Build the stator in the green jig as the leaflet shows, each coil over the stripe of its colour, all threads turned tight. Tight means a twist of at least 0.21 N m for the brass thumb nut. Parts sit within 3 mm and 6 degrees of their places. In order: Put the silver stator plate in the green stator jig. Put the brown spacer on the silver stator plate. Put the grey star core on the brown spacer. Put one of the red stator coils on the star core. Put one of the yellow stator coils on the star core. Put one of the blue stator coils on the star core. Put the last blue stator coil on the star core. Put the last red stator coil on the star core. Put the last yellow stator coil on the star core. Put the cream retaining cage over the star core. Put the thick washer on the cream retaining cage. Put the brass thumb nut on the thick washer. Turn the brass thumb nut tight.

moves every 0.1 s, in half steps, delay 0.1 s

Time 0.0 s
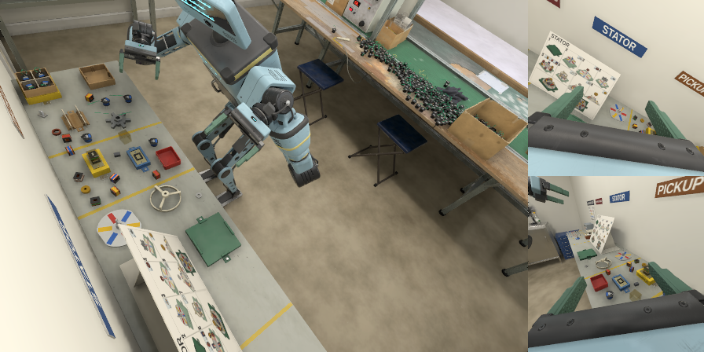C552 R423681480515520403403483481110e403728583 L504646377435532431424479561110e582692404

hold
B500502501
B501506502
B502512504
B503519506
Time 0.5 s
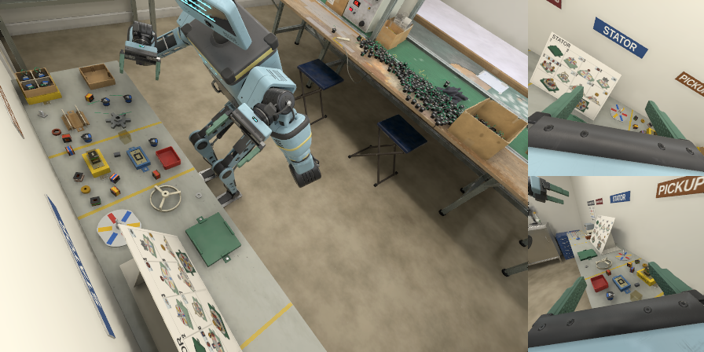C552 R424681479516520403403483481110e404728582 L506646375436532431424479561110e583692403

B504524509
B505528510
B505531511
B505533512
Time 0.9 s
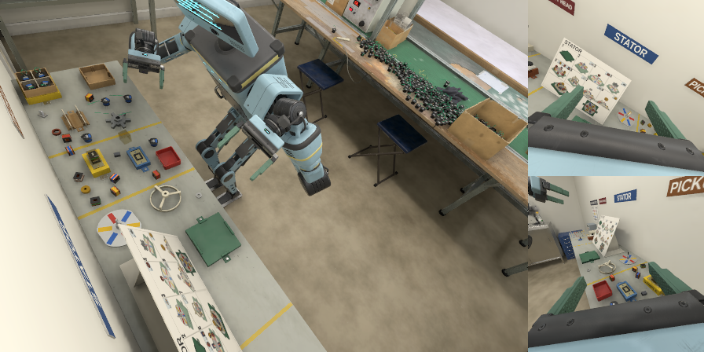C552 R431681466518520404404483478110e407728570 L515646365438532429422479559110e591692396

B505534512
B506534512
B506533512
B505531511
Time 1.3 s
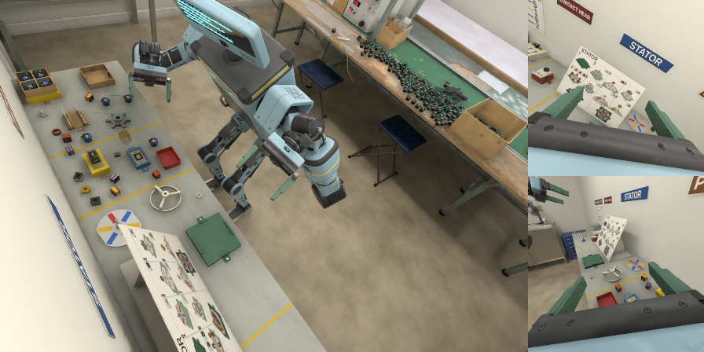C552 R441681449522520405405483474110e413728553 L529646351440532427420479556110e603692385

B504527509
B503522508
B503517506
B502511504
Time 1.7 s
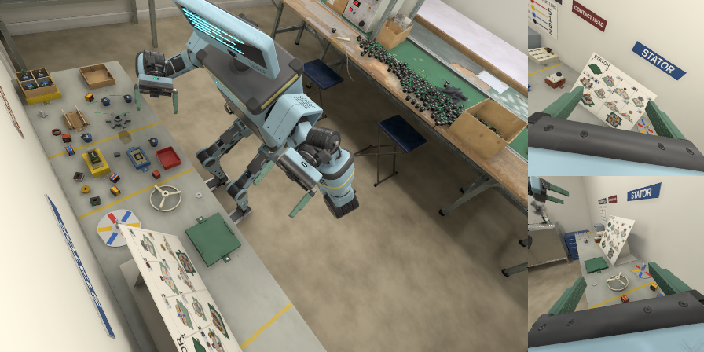C552 R449681437525520405406483472110e419728538 L540646341442533425418479554110e614692377

B501505502
hold
B500501500
B500502501
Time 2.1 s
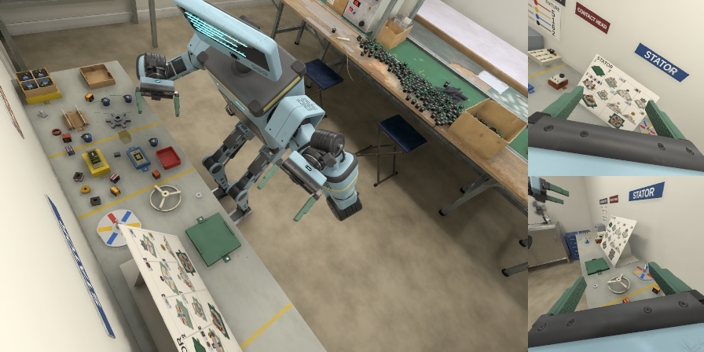C552 R450681435525520405406483471110e420728535 L542646340443532425418479553110e616692374

B501503501
B501504501
B501505502
B501506502
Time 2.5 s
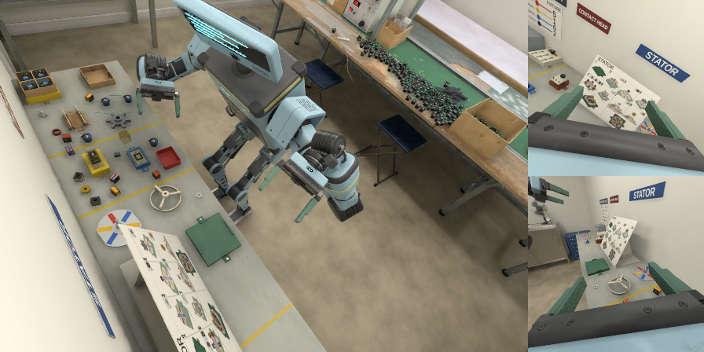C552 R451681433525520405406483471110e420728533 L543646338443533425418479553110e617692374

B501506502
B501507502
B501508503
B501508503
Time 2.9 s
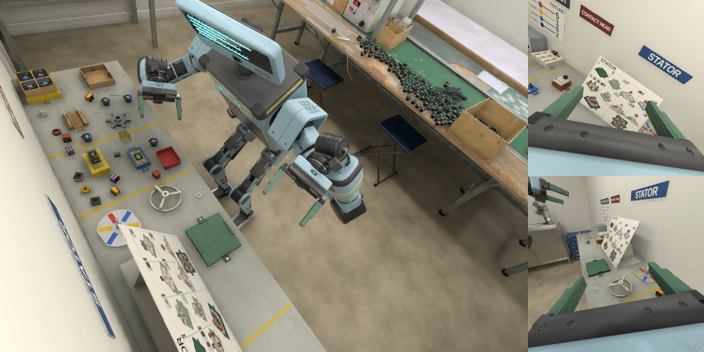C552 R453681430526520406406483470110e422728530 L546646336444532424417479552110e620692372

B501508503
B502509503
B502510504
B502510504
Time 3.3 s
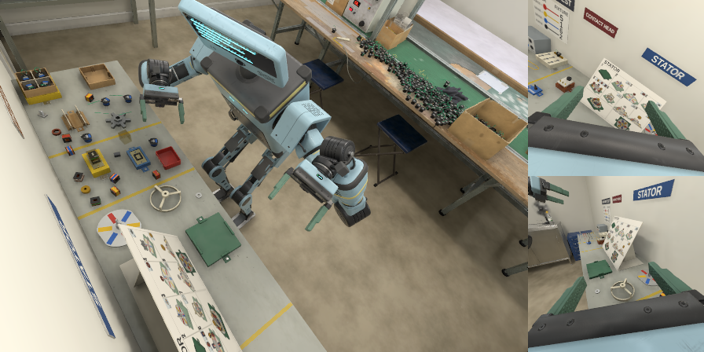C552 R456681426527520406406483469110e424728526 L549646333444532424417479552110e623692369

B502510504
B502510503
B501511503
B501511504
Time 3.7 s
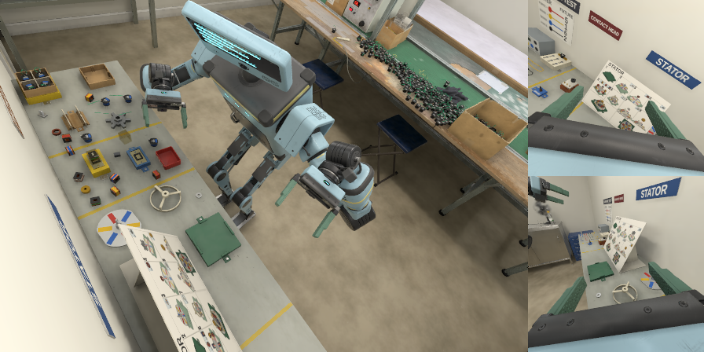C552 R459681421528520406407483468110e426728521 L554646329445532423416479551110e627692366

B502510504
B502510504
B502510503
B502510503
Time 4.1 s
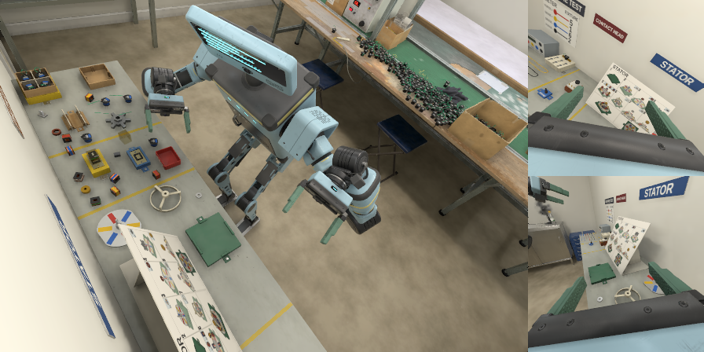C552 R463681416529520406407483467110e428728515 L558646325446533422416479550110e631692364

B501509503
B501509504
B501508503
B502508503
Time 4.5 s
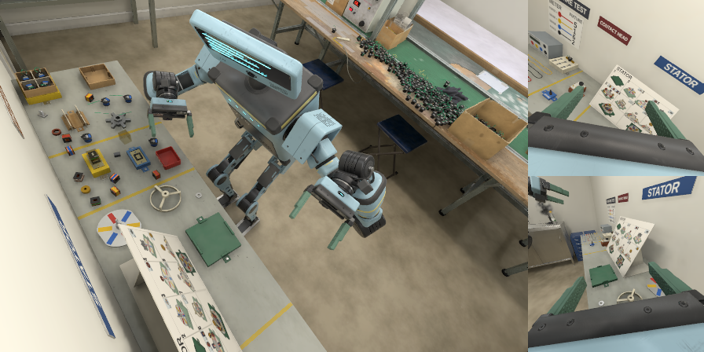C552 R466681412530520407407483466110e430728511 L563646322447532422415479549110e635692361

B502507502
B501506502
B500506502
B501505502
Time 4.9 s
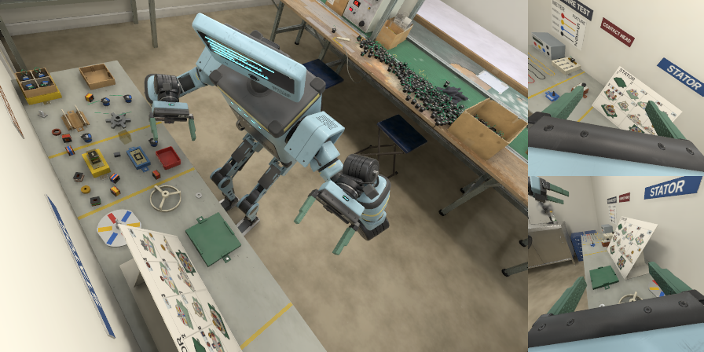C552 R468681409531520407408483466110e432728507 L565646319447533421415479548110e638692359

B501504502
B501503501
hold
B500501500
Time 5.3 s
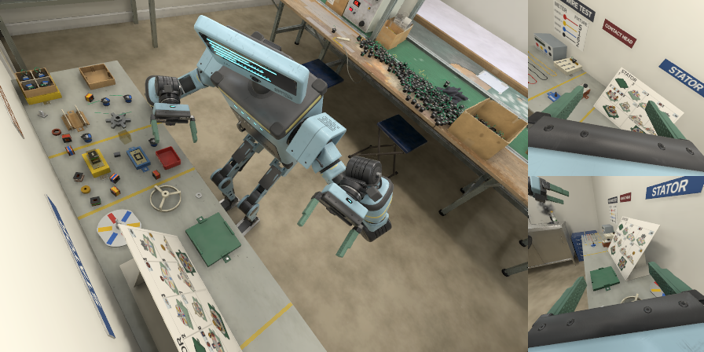C552 R470681407531520407408483465110e433728505 L567646318448533421415479548110e639692358

hold
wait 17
R499500498
R494506492503500501500
R488514484507502501500
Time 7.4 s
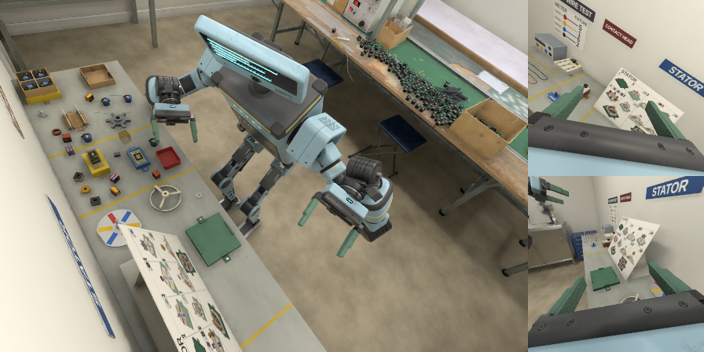C552 R470681407531520407408483465110e433728505 L567646318448532421415479548110e640692358

R477524467514504502500
R467536449521506503500
R456544437526508503500
R452550432529508504500
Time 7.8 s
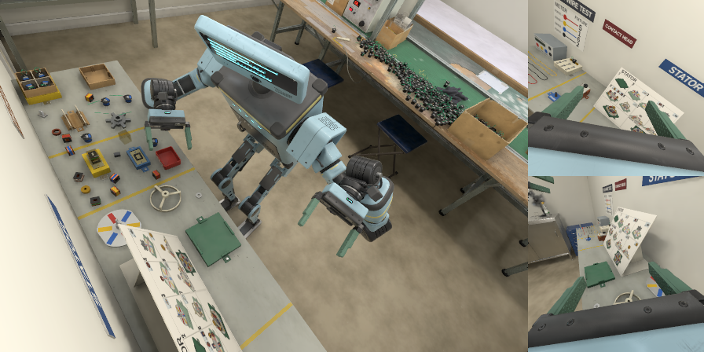C552 R465687400528530409407485466110e432726500 L567646318448532421415479548110e640692358

R451552431529508504500
R450552429526506503500
R450554429526506503500
R449554431526506503488
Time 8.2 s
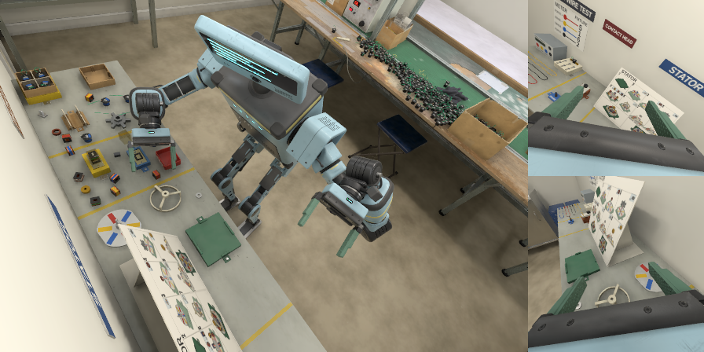C552 R454698384523549416406490468110e430720489 L567646318448532421415479548110e640692358

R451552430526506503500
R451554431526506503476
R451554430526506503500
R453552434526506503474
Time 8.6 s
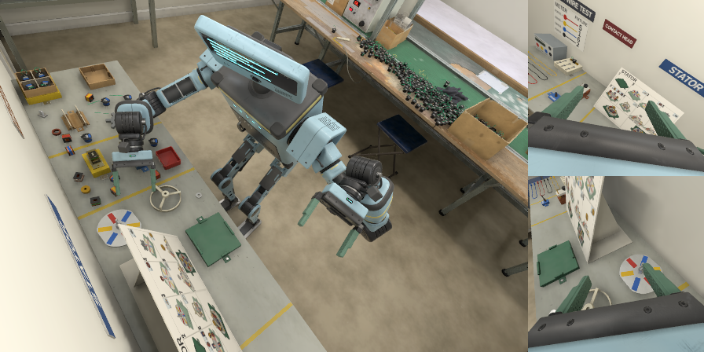C552 R442710369519565427405495471084e431713475 L567646318448533421415479548110e640692358

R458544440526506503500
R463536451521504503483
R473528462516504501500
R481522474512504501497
